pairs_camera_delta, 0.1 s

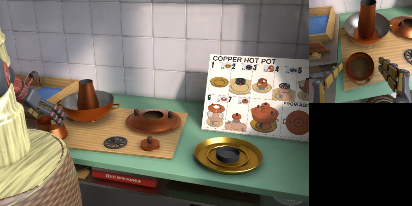R -396 54 1311, 28 49 82, 91 14 -39, 114. Camera 1419, -3 -92 -39

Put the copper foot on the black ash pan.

position x=+0 y=+3 z=+3 rotation rx=+0.2 ry=+0.2 rz=-0.4 grip=-28
